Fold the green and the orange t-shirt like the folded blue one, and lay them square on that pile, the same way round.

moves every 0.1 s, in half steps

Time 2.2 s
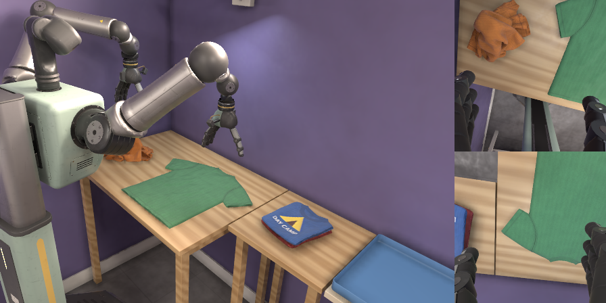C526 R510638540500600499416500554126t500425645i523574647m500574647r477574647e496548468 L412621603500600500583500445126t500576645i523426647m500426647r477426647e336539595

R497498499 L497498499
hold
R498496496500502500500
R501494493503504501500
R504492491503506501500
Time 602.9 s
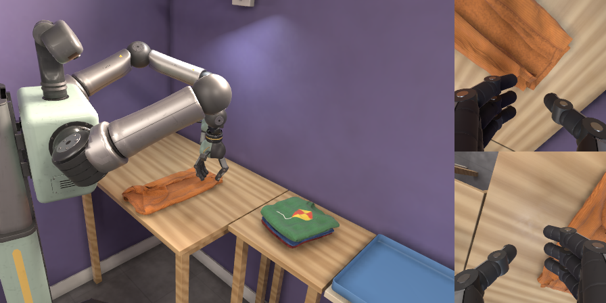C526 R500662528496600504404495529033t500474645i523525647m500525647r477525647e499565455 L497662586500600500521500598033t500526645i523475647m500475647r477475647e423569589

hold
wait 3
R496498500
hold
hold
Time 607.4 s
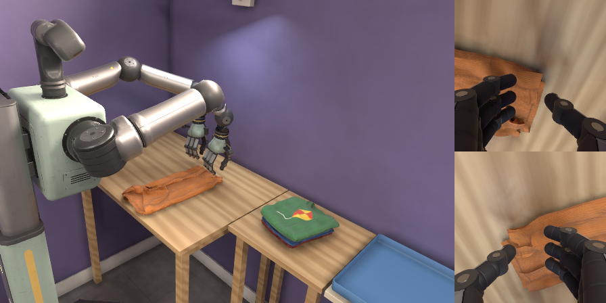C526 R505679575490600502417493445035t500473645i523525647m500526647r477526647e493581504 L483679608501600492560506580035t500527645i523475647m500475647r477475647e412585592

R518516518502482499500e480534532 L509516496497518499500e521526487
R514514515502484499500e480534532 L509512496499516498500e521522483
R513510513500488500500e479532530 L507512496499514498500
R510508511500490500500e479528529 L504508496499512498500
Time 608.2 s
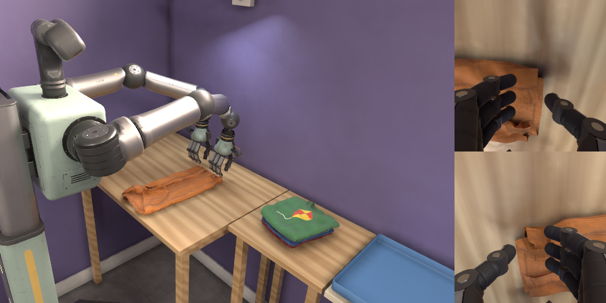C526 R511684581489599501428493431035t500473645i523526647m500526647r477526647e488591512 L486684607500599490573507568035t500527645i523475647m500474647r477475647e416590588

hold
hold
L497498499
hold
hold
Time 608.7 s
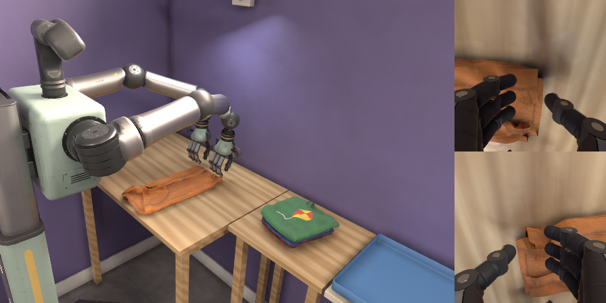C526 R511684581490599501428493431035t500473645i523526647m500526647r477526647e488591512 L486684607500599490573507568035t500527645i523475647m500474647r477475647e416590589

hold
R497498495
R496498493
hold
hold
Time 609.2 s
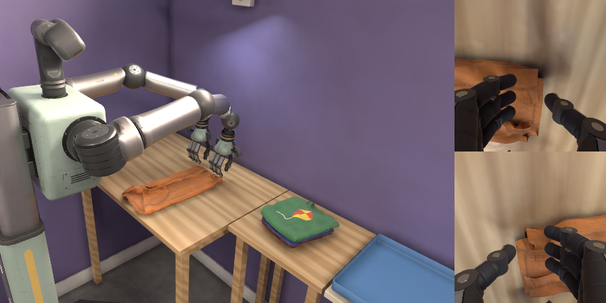C526 R511684581490599501428493431035t500473645i523526647m500526647r477526647e488591512 L486684607500599490573507568035t500527645i523475647m500474647r477475647e416590589

hold
R498502496t500498500i500501500m500501500r500501500 L495502498t500501500i500499500m500499500r500499500
R496506497t500499500 L495506498
R497512499498500501500t500498500i500502500m500502500r500502500 L496512497498500501500t500502500i500498500m500498500r500498500
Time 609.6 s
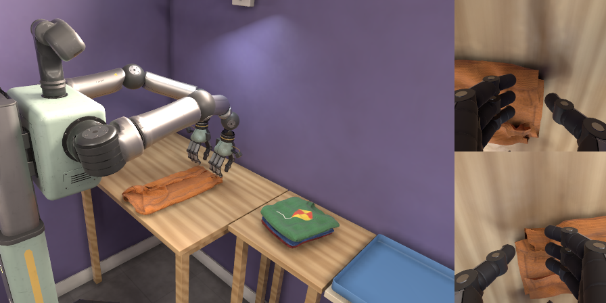C526 R511685581489599501428493431037t500472645i523526647m500526647r477526647e488591512 L486685607500599490573507568036t500528645i523474647m500474647r477474647e416590589

R497516499i500501500m500501500r500501500 L497516499t500501500i500499500m500499500r500499500
R496520500499498503500t500498500i500502500m500502500r500502500 L496520497498502501500t500502500i500498500m500498500r500498500
R495524498i500501500m500501500r500501500 L495522498t500501500i500499500m500500499r500499500
R495524498t500498500i500502500m500502500r500502500 L495524498498500501500t500502500i500498500m500498500r500498500
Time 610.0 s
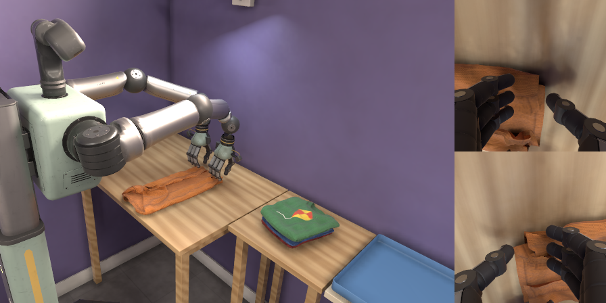C526 R510690581488599500429491431040t500470645i523528647m500528647r477528647e486595514 L486690607499599488573509568039t500529645i523472647m500473647r477472647e417594588

R496522497498500501500i500501500m500501500r500501500 L496522500t500501500i500499500m500499500r500499500
R496520497t500497500i500503500m500503500r500503500 L497522499499500503500t500502500i500499500m500498500r500499500
R496518500t500499500i500501500m500501500r500501500 L496520500t500501500
R496514497t500498500i500503500m500503500r500503500 L496512497t500502500i500499500r500499500
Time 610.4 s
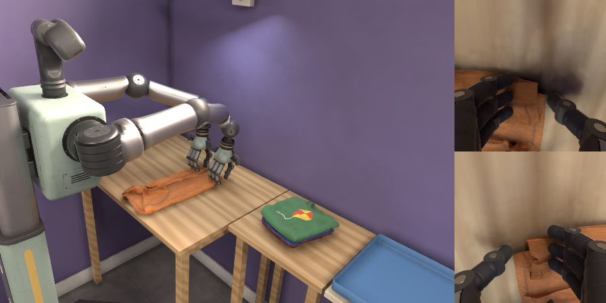C526 R510695582487599499429490431044t500469645i523530647m500530647r477530647e485599516 L486695607498599487573510568042t500530645i523471647m500471647r477471647e419598586

R496508497501500502500i500502500m500502500r500502500 L495508498m500499500
R498502496 Li500499500
Lt500502500
Rt500498500
Rt500501500i500498500m500498500r500498500 L495504498498500501500t500499500i500502500m500502500r500501500
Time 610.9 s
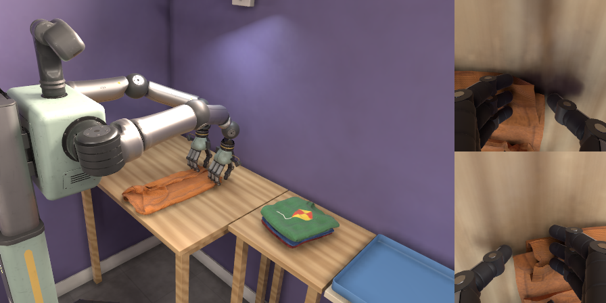C526 R510696582487599499429490431046t500468645i523531647m500531647r477531647e484600516 L486696607498599488573510568042t500530645i523471647m500471647r477471647e419599586

Rt500504499
R496502496t500507498i500496499m500497499r500497499 L494504496t500499500r500503500
Rt500512497i500495499m500495499r500495499 L493504495r500502500
R495500494i500495499m500495499r500495499 Lt500495499i500503499m500503499r500503499
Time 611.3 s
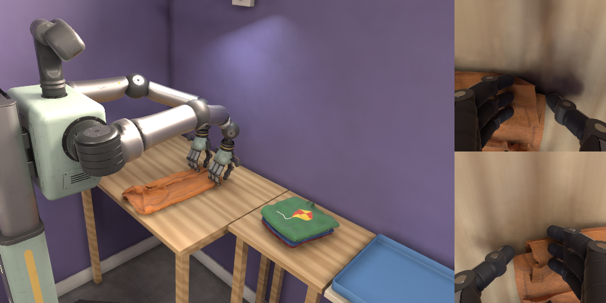C526 R510696582487599499429490431038t500473644i523528646m500529646r477528646e485600516 L486696607498599487573510568040t500530645i523472647m500472647r477473647e419599586

R495500494t500511497i500494499m500494499r500494499 L490504494t500490498i500505499m500505499r500505499
R494498492t500509498i500494499m500494499r500494499 L489504492t500486496i500507498m500507498r500507498
R492498493t500508498i500494499m500494499r500494499 L488504490t500488497i500506499m500506499
R492498493t500506499i500495499m500495499r500495499 L491502491t500491498i500505499m500506499r500506499
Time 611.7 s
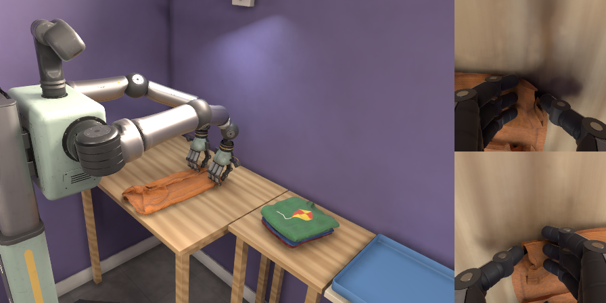C526 R509696581487599499429490431020t500484641i523522645m500522645r477522645e486600515 L485696607498599487573510567024t500519642i523478645m500478645r477478645e418599587

R492500493t500505500i500496500m500495500r500495500 L492500493t500494499i500504499m500505499r500505499
R494500492t500504500i500496500m500496500r500496500 L490500494t500495500i500504500m500505500r500505500
R493500490t500503500i500496500m500496500r500496500 L490500494t500496500i500504500m500504500r500504500
R491498491t500504500i500496500m500496500r500496500 L492500493t500496500i500504500m500504500r500504500
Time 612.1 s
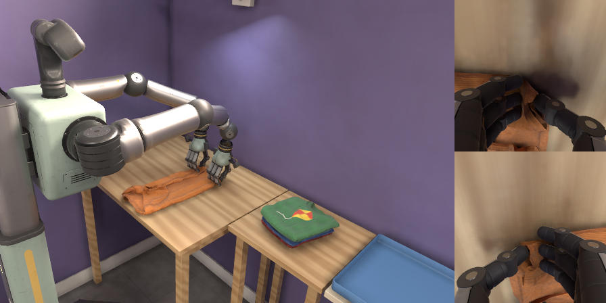C526 R508697580487599499429490431011t500489641i523517645m500517645r477517645e488599514 L484696606498599487573511568012t500513641i523483645m500484645r477484645e417598589

R492498493i500496500m500496500r500496500 L492500493t500496499i500504500m500504500r500504500
R494500492t500504499r500496500 L492500493t500496499i500504500m500504500
R494500492t500504499i500496500m500497500r500496500 L493500495t500496499r500503500
R494500492t500504499m500497500 L493500495t500496499i500503500m500503500r500503500
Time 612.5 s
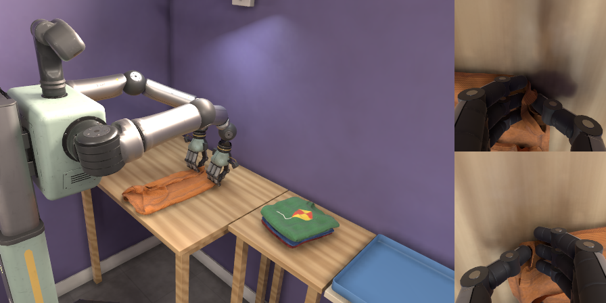C526 R507696579487599499429490430004t500492641i523513645m500513645r477512645e489598512 L483696605498599487573511567005t500510641i523488645m500488644r477488645e416597590

R495500494i500497500m500497500r500497500 Lt500496499
R496500496t500504499i500497499m500496499 L494502496t500496499i500502500m500503500r500502500
R496500496 Lt500496499i500502500r500502500
Rt500504499m500496499r500498500 Lt500495499m500503500
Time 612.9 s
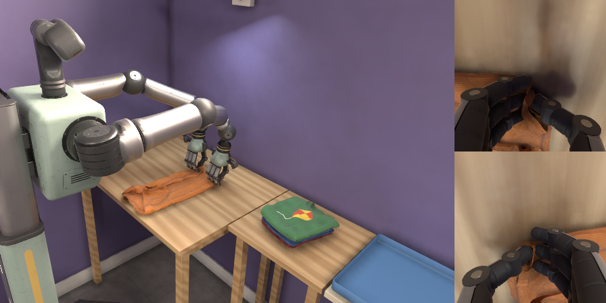C526 R506696578487599499429490431001t500494641i523510644m500512645r477510645e490597512 L482696604498599487573511567003t500509641i523490644m500489645r477490645e415597591

Ri500498500 Li500502500m500504500r500502500
Rt500504499m500495499
Rr500499500 L496502497t500494498i500502500r500502500
R496500497t500505499i500499500r500498500 Lm500505499r500503500
Rt500505498i500499500m500494499 Li500502500
Lt500493498r500503499
Rt500505498i500498500m500493498r500498499 Lm500506499
Rt500506498 Li500502500
Lt500493497
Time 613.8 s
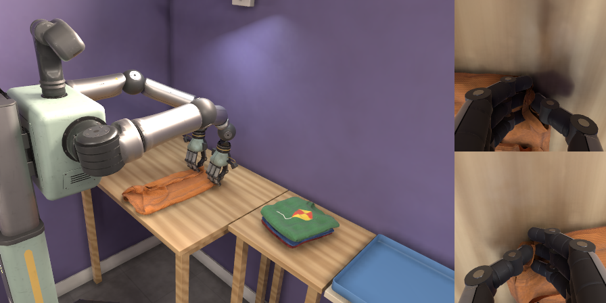C526 R506696578487599499429490430000t500495642i523506644m500513646r477506644e490597511 L482696604498599487573511567002t500508643i523493645m500489646r477493645e415597591

Rm500493498r500499500 Lm500507498r500503499
Ri500499500 Lt500492497
Rm500492498r500499500 Li500501499
Rt500506497
hold
R498498496i500499500r500499500 L496500496i500501500
R496494497 L496498496
R496490496t500507497 L496492496m500508498
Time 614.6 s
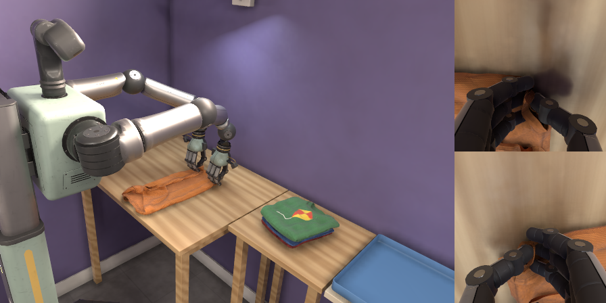C526 R506696578487599499429490430000t500495642i523505644m500513647r477505644e490597511 L482696604498599487573511567002t500508643i523495644m500488646r477494644e415596591

R496484496r500499500 L496484496
R496478493m500491497 L495478494i500501500r500502500
R495474494501502497500r500499500 L493474495501498497500t500492497
R495474494i500499500 L491474496m500509497r500502500
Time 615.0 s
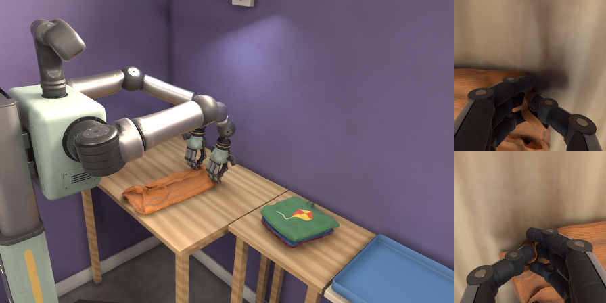C526 R505692577487599499428491431000t500496642i523504644m500513647r477504644e491594509 L481692603498599487573510568001t500507643i523496644m500488647r477495645e413593593

R493474495 L493472495502500499500i500501500
R495474494 L493474495t500492496r500503499
R494474492r500499500 L492474493i500501500m500510497
R491474491502500499500t500507497 L491474491
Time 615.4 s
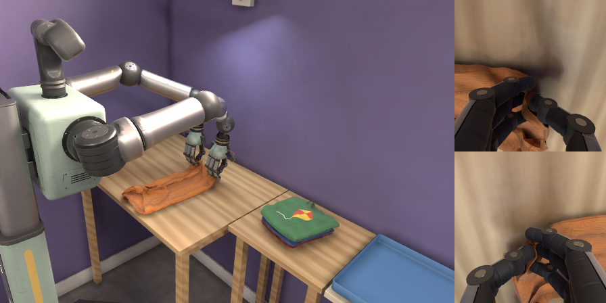C526 R505687576488599500428491431000t500496642i523504644m500513647r477504644e493590507 L480687602499599488573509568001t500507643i523497644m500488647r477496645e410589594

R488472490 L487474488501500497500t500491496i500501500
R486472485502500499500m500490497 L484470486
R480468483502500499500 L481468485
R479466479 L479466481502500499500
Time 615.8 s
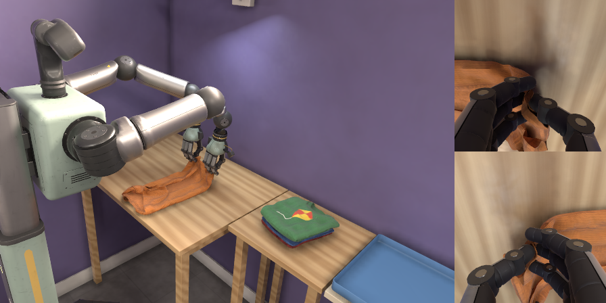C526 R502681574489599501428493431000t500496642i523503644m500513647r477503644e496585502 L477681600500599489573508568001t500507643i523497644m500488647r477496644e406584597

R478466478502500499500i500499500 L479466477i500501500
R477466476 L476466479502500499500
R476466479502500499500 L476466479501500497500
R477468480501500497500 L479468479501500497500m500511497r500502500
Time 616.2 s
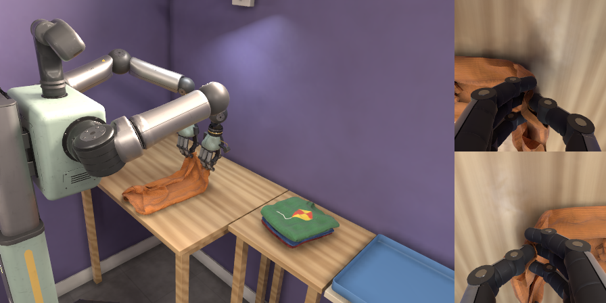C526 R497673569490599503428494431000t500496642i523503644m500513647r477503644e499579496 L473673595502600490573505568001t500507643i523498644m500488647r477497644e399578600

R479472479r500499500 L479470479
R481476480502500499500 L479476481502500499500m500511496
R483480484 L484478486t500490496r500502499
R487484488 L489484487i500501500m500511496
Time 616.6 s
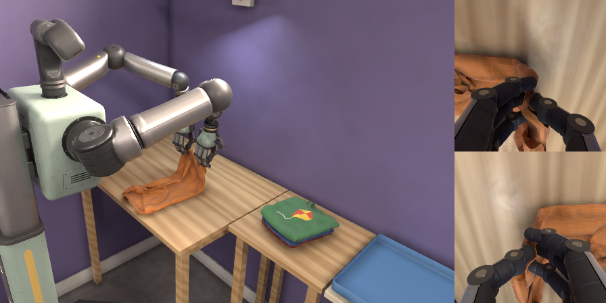C526 R493668566491600504428496431000t500496642i523503644m500513647r477503644e501576491 L469668592503600491573504568000t500507644i523498644m500488648r477497645e395575602

R492490493 L492490493r500502499
Lt500490495m500512496r500502499
Lr500503499
hold
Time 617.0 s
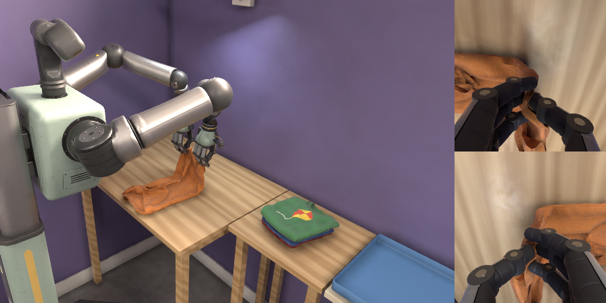C526 R493667565491600503428496431000t500496642i523503644m500513647r477502644e501575491 L468667591502600491573504568000t500506644i523499644m500488648r477498644e394574602

R498498496 L498498496
Li500501500
hold
R497498499
hold
R496496496 L496498496
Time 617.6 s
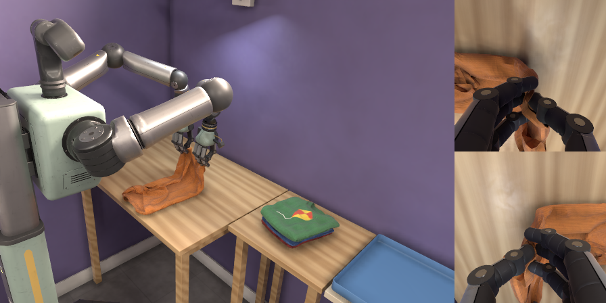C526 R492667565491600503428496431000t500496642i523503644m500513647r477502644e501575491 L468667591502600491573504568000t500506644i523500644m500488648r477499644e394574602

R491496491 L491496491
R486492485 L485492487502498499500
R479490481 L480488483
R476488479 L475488477
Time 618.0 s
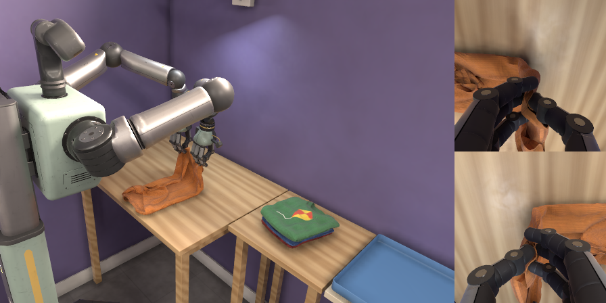C526 R490666562491600503428496431000t500496642i523503644m500513647r477502644e502574488 L466666589503600492573503569000t500506644i523500644m500488648r477499644e392573603

R472488476 L471488474
R470488472 L470488472
R470488471500502500500e504488480 L470488471
R467488470 L470488471
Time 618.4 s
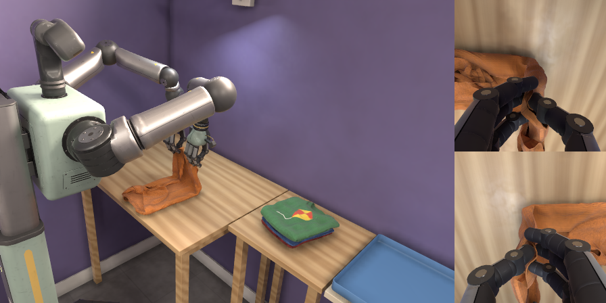C526 R484663557492600504428497431000t500496642i523503644m500513647r477502644e503572484 L460663583503600492573503569000t500506644i523500644m500488648r477499644e387572605

R467490470 L470488471498500501500
R470492472 L470492472
R472496476 L471496474
R475498477 L474498475
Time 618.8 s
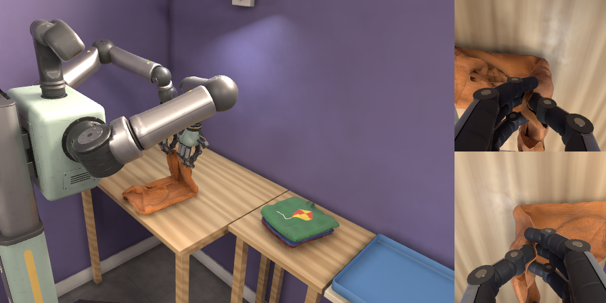C526 R478662551492600504427497431000t500496642i523503644m500513647r477502644e504571480 L453662577503600492573504569000t500506644i523500644m500488648r477499644e384571607

R475500477 L475500477t500490495
R475504477499500503500 L475504477498502501500
R474506475497500504500 L475506477
R475508477 L475508477496500502500
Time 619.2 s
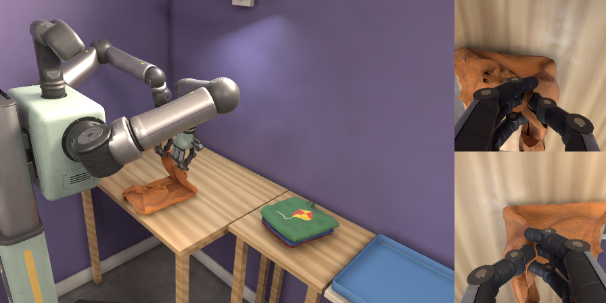C526 R473663546491600503427495431000t500496642i523503644m500513647r477502644e506572478 L448663572502600491573504568000t500506644i523500644m500488648r477499644e381572608

R473508478497498504500 L475508477497500504500
R476510479 L477510476497500504500
R475512477497500504500 L477512476497500504500
R475512477497500504500 L476512479
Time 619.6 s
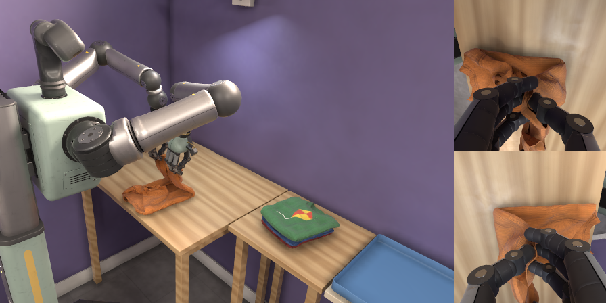C526 R468665541489599501428493431000t500496642i523503644m500513647r477502644e507574477 L443665567500599489573508568000t500506644i523500644m500488648r477499644e381573609

R476512479497500504500 L476512479496500502500
R479512479497500504500 L476512479
R479514479e499504503 L479514479497500504500
R478516478496500502500 L479516479497500504500m500513495
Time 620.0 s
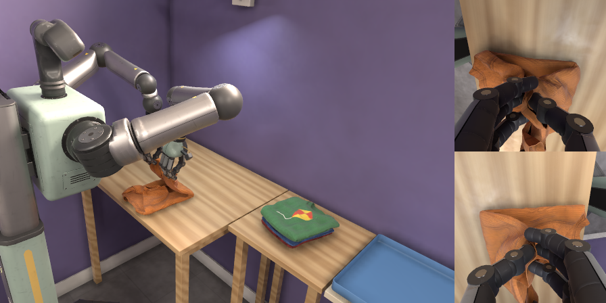C526 R463668537487599499428490431000t500496642i523503644m500513647r477502644e508575477 L438668563498599487573510568000t500506644i523500644m500488648r477499644e380576610

R478518478 L478518478497500504500
R476522479497498504500 L476522479
R476526479t500507497 L476526479497502504500
R475528477497500504500 L475528477
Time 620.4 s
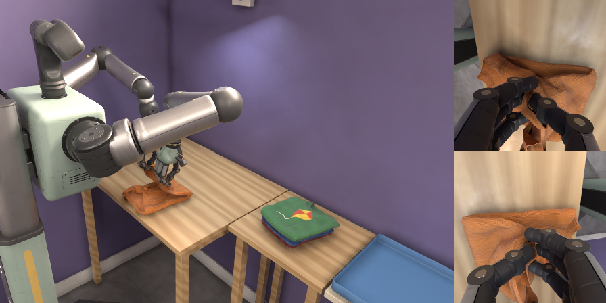C526 R458674532485599497429487431000t500496642i523503644m500513647r477502644e508578477 L434673558496599485573513567000t500506644i523500644m500488648r477499644e380579611

R476528479497500504500 L478530478496500502500e507514501
R479528479497500504500t500508497 L479528479496500502500e505514502
R479528481m500489496 L479526481497500504500
R482524482499500503500i500499500 L480524483
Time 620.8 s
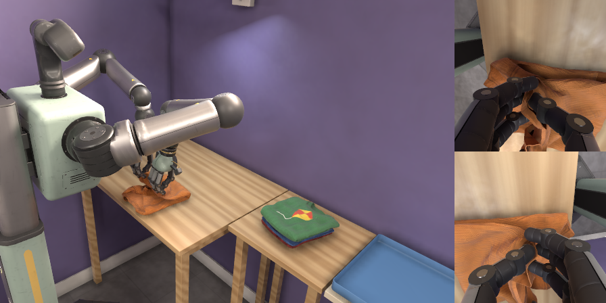C526 R454680528483598495429484431000t500497643i523503644m500514648r477502644e509583479 L429680554494598483573516567000t500506644i523500644m500488648r477499644e382583612

R484520486t500508496m500488496r500499500 L485520487
R488514490498500501500 L488514490498500501500
R492508493 L492508493
Rm500487496 L496502497
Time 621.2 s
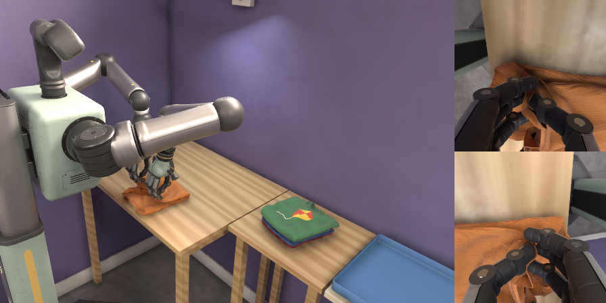C526 R451683526482598494430483431000t500497643i523502644m500514648r477502644e510586479 L427683552493598482573518567000t500506644i523500644m500488648r477499644e382585612

Ri500499500
hold
Rr500499500
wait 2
R500500500t500509496 L500500500
hold
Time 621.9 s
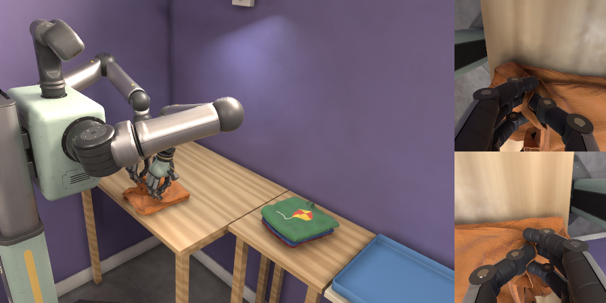C526 R452684526482598494430483431000t500497643i523501644m500513648r477501644e510586479 L427684552493598482572518567000t500506644i523500644m500488648r477499644e382585612

R498498501
L499498498
Rm500486495
R499500498
Ri500499500r500499500
hold
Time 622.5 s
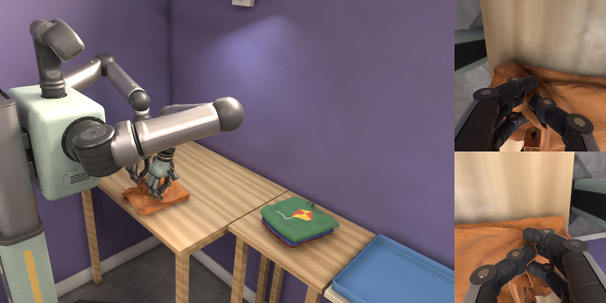C526 R451684526482598494430483431000t500497643i523500644m500514649r477501644e510586480 L427684552493598482573518567000t500506644i523500644m500488648r477499644e383585612

hold
hold
hold
Rt500509495
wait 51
R496502497 L496502497502500499500
R496506496 L496504496
R495510494502500499500 L495506494
